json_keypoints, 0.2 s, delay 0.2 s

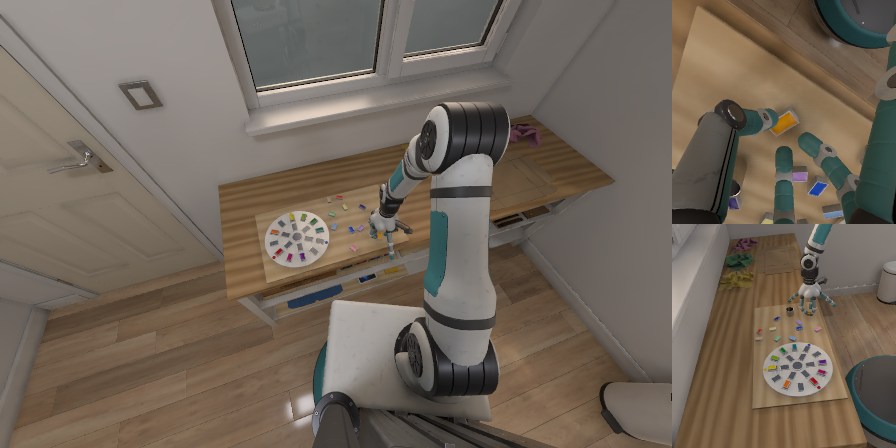R 520 56 44, 0 0 -100, -4 100 0, 29, tips 0 -23 146, 113 -37 129, 13 18 147, -13 19 146, -113 -36 129. Camera 12 194 886, 54 5 -84, 9 -100 0
{"arm": {"points": [520.4, 55.5, 163.6, 521.0, 31.1, 43.5, 519.2, 80.4, 43.6], "thumb": [0.0, -22.6, 146.4], "index": [112.7, -36.6, 129.1], "middle": [13.4, 18.2, 146.8], "ring": [-13.4, 18.6, 146.4], "little": [-112.8, -36.5, 128.9]}}

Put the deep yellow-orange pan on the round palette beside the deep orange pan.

{"arm": {"points": [520.3, 55.9, 145.2, 521.6, 31.5, 25.1, 519.5, 81.0, 25.2], "thumb": [0.0, -23.0, 146.5], "index": [112.3, -36.9, 129.4], "middle": [13.7, 18.5, 146.7], "ring": [-13.6, 19.1, 146.4], "little": [-112.2, -36.2, 129.7]}}
